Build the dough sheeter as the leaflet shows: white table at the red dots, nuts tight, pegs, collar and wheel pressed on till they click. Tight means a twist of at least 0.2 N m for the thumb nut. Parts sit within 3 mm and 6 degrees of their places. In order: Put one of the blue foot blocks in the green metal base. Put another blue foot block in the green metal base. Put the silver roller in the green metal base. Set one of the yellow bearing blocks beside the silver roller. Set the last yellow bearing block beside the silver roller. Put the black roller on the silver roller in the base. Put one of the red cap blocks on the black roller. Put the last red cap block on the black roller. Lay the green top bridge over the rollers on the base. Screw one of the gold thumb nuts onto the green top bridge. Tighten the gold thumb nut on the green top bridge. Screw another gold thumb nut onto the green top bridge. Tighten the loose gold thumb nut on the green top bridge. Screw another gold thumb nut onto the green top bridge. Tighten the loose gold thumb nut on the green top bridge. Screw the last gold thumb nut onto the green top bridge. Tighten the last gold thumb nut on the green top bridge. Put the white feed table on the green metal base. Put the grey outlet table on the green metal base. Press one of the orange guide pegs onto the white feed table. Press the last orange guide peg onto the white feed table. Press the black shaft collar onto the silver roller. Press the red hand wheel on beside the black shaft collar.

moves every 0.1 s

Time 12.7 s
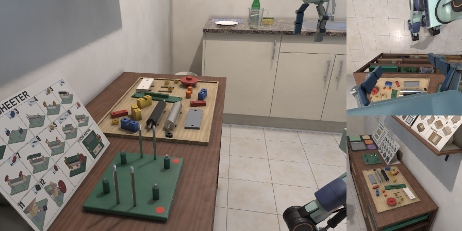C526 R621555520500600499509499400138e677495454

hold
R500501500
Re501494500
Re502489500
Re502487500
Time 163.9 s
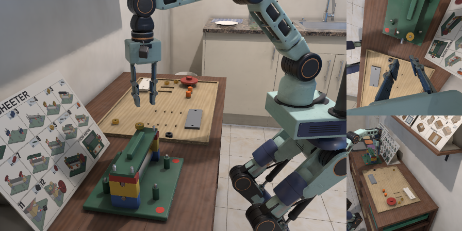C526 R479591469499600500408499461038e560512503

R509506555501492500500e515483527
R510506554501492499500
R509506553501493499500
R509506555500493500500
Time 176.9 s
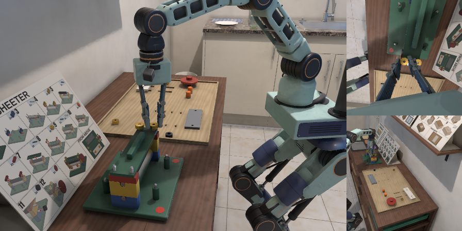C526 R487599445500600500401500486024e561516489

R499501501500555500500
R499501500500549500500
R499501500500540500514
R499501500500525501509
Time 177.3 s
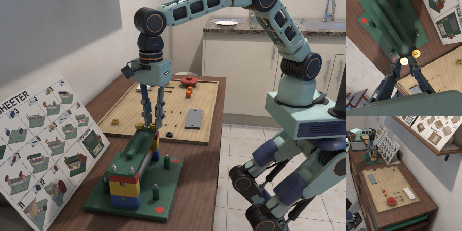C526 R487599445501600500413500550024e563516485

R499500500
R501499500500501500500
hold
hold
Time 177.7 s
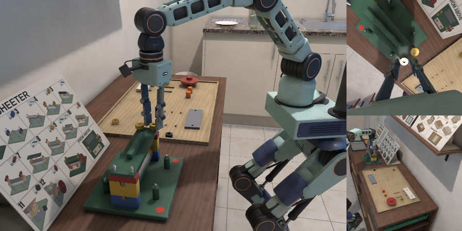C526 R487599445500600500422500562033e564516485

hold
hold
hold
R500499500500492500500
R499497500500481500500
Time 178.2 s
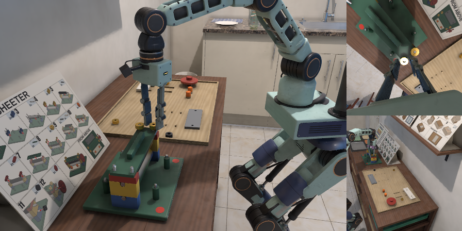C526 R487599445500600500419500558033e564516485

R499495500500465500500
R500495500500450500500
R500496500500443500500e494498513
R500498500500441500500e493499513
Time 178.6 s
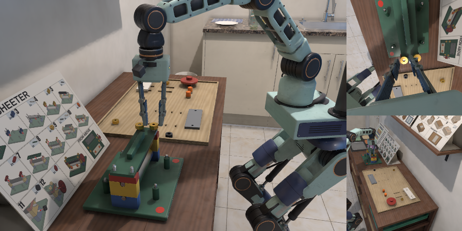C526 R486597445500600500400500507033e562515489

R500500500500441500500
R500501500500442500500
R500500500501443500500
R500500500501442500500
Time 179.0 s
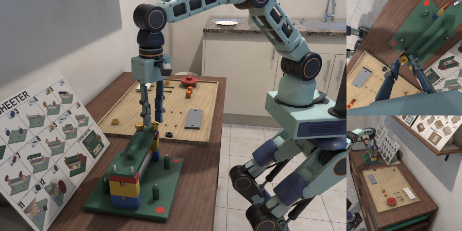C526 R486597445500600500439500421033e559516493

R500500500500443500500
R500500501500441500500
R500500501500442500500
R500500500500442500500
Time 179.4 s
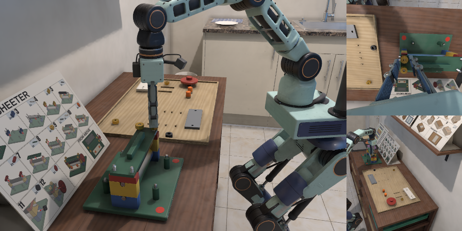C526 R486597445500600500521500402033e557516497

R500500500500443500500e492505511
R500500500500442500500
R500501500500441500500
R500500499501442500500
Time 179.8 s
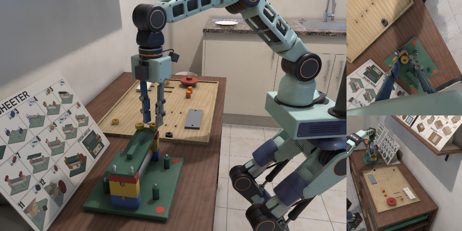C526 R486597445500600500588499453033e554518501

R500500500501443501500
R500501500500442500500
R500500500500442500500
R500500500500442500500
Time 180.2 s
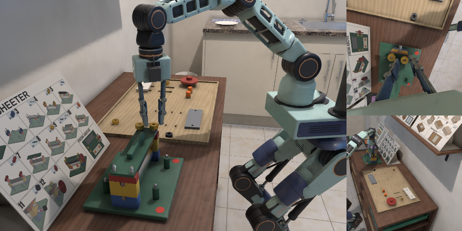C526 R486597445500600500597500526033e552520504

R501500500500442500500e492507510
R500501500500441500500
R499503500500441501500
R500506500500445500500
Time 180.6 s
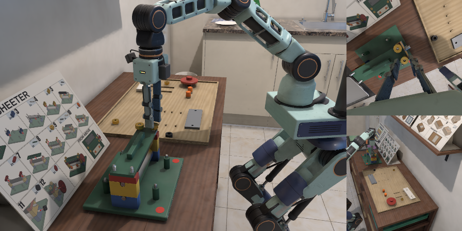C526 R486598445500600500532500595033e548523508

R500508500501459500500
R500509500500473500479
R500506500500487500500
R500503501
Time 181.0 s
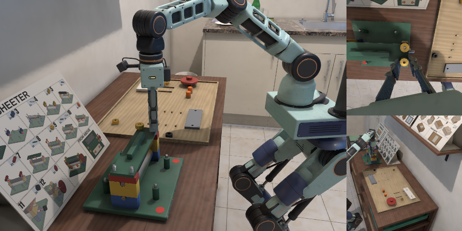C526 R486601445500600500488500599025e546526509

hold
hold
hold
hold
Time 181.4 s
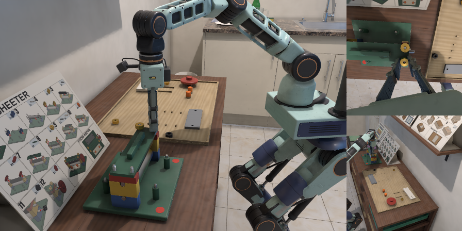C526 R486601445500600500488500599024e546526509

R500501500500519500500
R500501500500538500500
R500501500500549500500e504495496
R500501500500556500500
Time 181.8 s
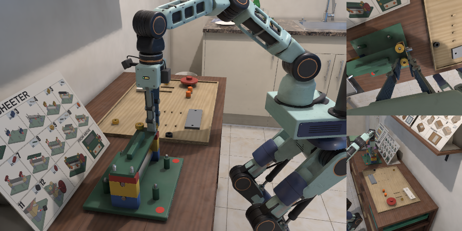C526 R486601445500600500533500594024e548524508

R500501500499559500500
R500501500499558500500
R500500499500559500500
R500500499500559500500
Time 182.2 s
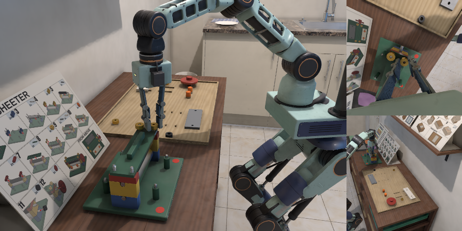C526 R487601446500600500594500535024e551521504

R500500499499559500500
R499500499499559500500
R499500499500559500500
R499500499500559500500e505498493
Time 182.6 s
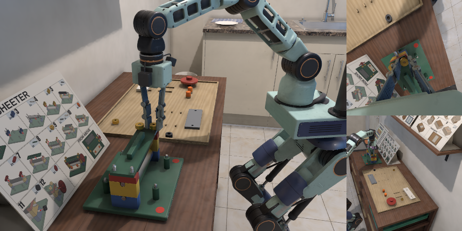C526 R487601446500600500591500459024e554518500

R499500499499559500500
R498500499499560500500
R498500499499559500500
R498500500499559501500
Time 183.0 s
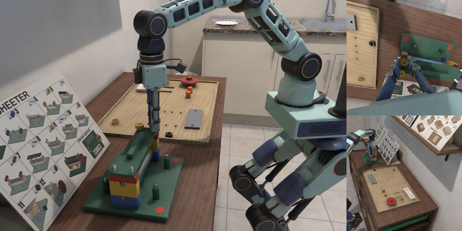C526 R487601445501600500516500401024e557517496

R498500500499559501500
R498500500499559500500
R498500500500559500500
R498500500500559501500
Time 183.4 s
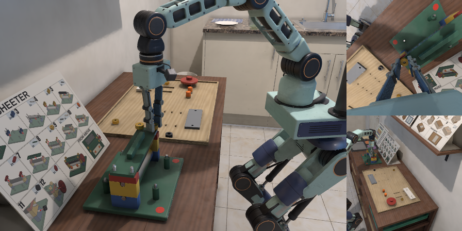C526 R487601445501600500435501424024e559517492

R498500501500560501500
R498500501500559501500
R499500501500559501500
R499500501500559500500
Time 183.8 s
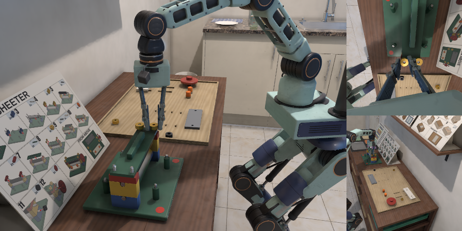C526 R487601445500600500400500502024e562516487

R499500501500553500500e504500494
R499500501500545501514
R499500501500526500509
hold
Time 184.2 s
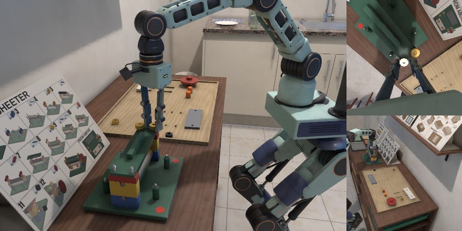C526 R487601445500600500421500561033e563516485

R500500501500501500500
hold
hold
hold
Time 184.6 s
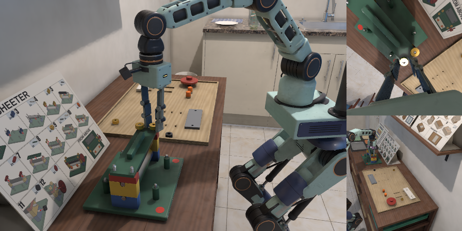C526 R487601446500600500421500562033e563516485

R500495499500492500500
R500491499500481500500
R499490499500464501500
R499493500500450501500
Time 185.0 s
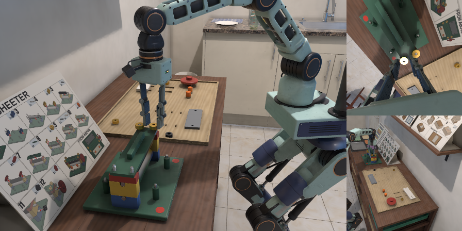C526 R487598445500600500407500537033e563516486

R500497500500443500500
R500499500500442500500
R500500500500442500500
R500500500501442500500
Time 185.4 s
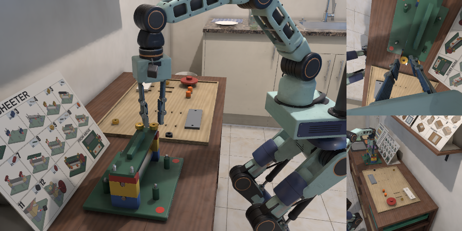C526 R486597445500600500412500453033e561515490

R500500500501443500500
R500501500500443500500e493502512
R500500501500443500500
R500500500500443500500
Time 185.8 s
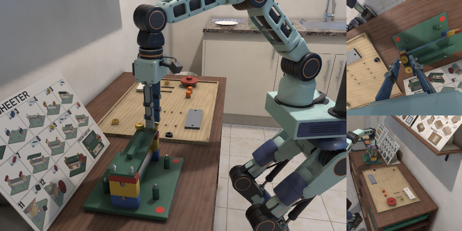C526 R486597446500600500478500402033e559516495

R501500499500442500500
R500500500500441500500
R500500501501442500500
R500500500501443500500
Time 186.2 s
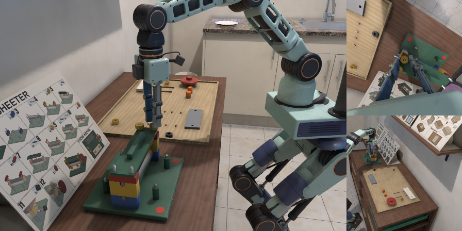C526 R487597445500600500560500420033e556517498

R500501500500442500500
R500501500500442500500
R500500500500442500500e492505511
R500500500500442500500
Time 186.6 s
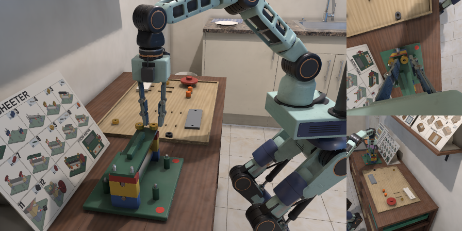C526 R487597445500600500600500494033e553519502

R500500500500442500500
R500500500500442501500
R500500500500441501500
R500501500501442500500
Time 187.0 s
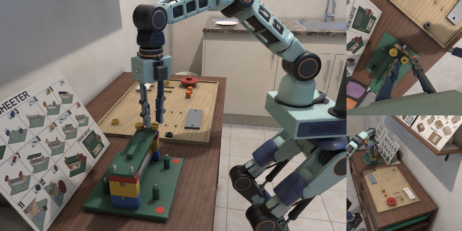C526 R487597445500600500569500573033e550521506

R500503500501443500500e491510508
R500505500500444500500
R500508501500459500500
R500509499500473500479
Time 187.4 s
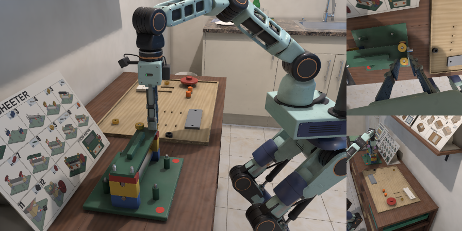C526 R487599445500600500500500600033e547525509

R500507500500487500500
R500503500
hold
hold
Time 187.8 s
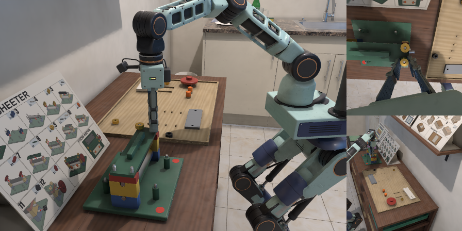C526 R486601445500600500488500599025e546526509

hold
hold
R500500500500518500500
R500500500500538500500
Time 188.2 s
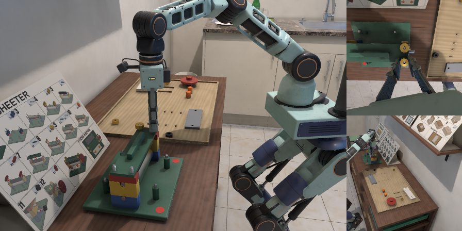C526 R486601445500600500498500600024e547525509

R500500500500550500500
R500500500500556500500
R500499500500557500500
R500499500500558500500
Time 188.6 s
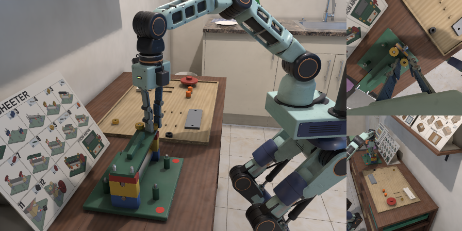C526 R487601445500600500571500571024e550522505

R500499500500558500500e506495494
R500499499500559500500
R499499499499559500500
R499499499499558500500
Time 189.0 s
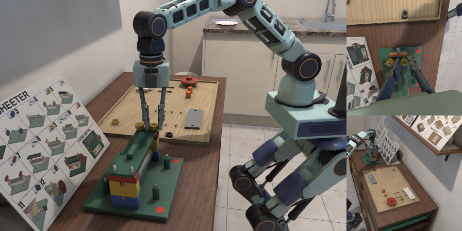C526 R487601446500600500600500491024e553520502

R499499499499559500500
R499499499500558500500
R499499499500559500500
R499499499499559500500
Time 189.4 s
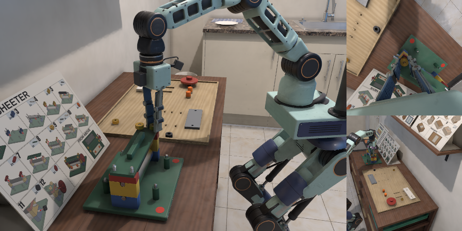C526 R487602445501600500557500418024e556518498

R498499500499559501500
R498499500500558501500
R498499500500558501500e505498493
R498499500500559501500
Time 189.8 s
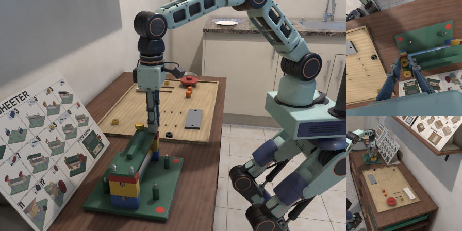C526 R487602445501600500472500404024e558517494

R498499500499559501500
R498499500499559501500
R498499501500558500500
R499499501500560500500
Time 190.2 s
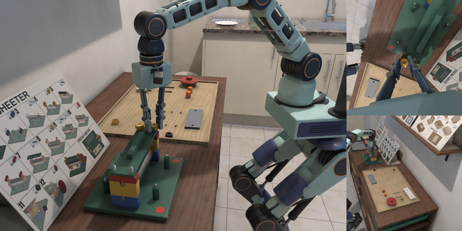C526 R487602445501600500409501459024e561516490

R499499501500560501500
R499499501500559500500
R499499501500553500500
R499499501500543500515
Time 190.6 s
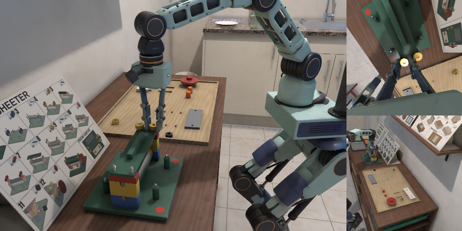C526 R487602445500600500409500542024e563516485

R499499501500526500509
R500498501500510500500
hold
R500500500
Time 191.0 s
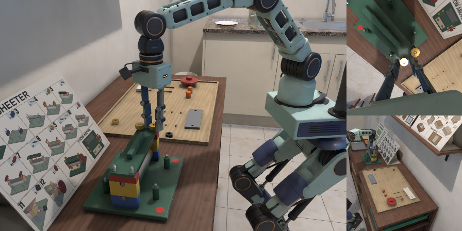C526 R487601445500600500422500562033e564516484

hold
hold
R500496500500491501500
R500492500500481501500
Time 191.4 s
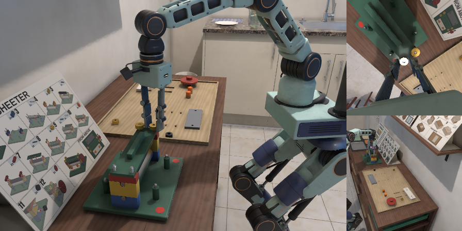C526 R487600445500600500416500555033e564516484

R499490499500465500500
R499493500501450500500
R500497500500443500500
R501499500500442500500
